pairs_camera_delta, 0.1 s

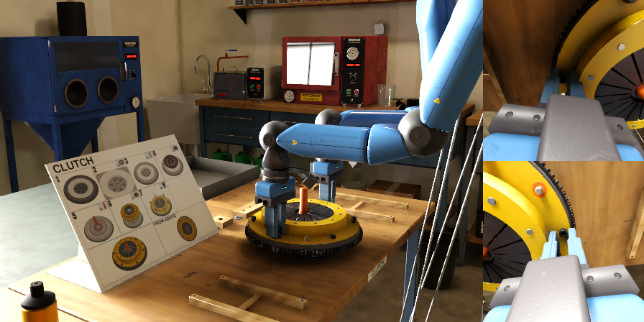R 236 117 1427, 1 97 23, 55 -20 81, 18. L 81 163 1230, 1 97 23, 66 -18 73, 17. Base. Camera 1343, -1 -97 -23

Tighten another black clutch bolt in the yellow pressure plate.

R: position x=+0 y=-1 z=+1 rotation rx=-0.1 ry=-6.1 rz=-1.4 | L: position x=+0 y=+0 z=+0 rotation rx=-0.1 ry=-5.9 rz=-1.4 grip=+9 | base forward=+0 left=+0 turn_left=+0.0
